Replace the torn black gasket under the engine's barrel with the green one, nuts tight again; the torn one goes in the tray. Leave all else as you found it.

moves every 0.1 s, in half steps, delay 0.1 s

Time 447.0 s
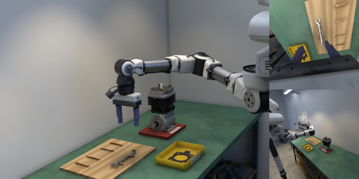C514 R487623594501600500417501555070e568572632

done
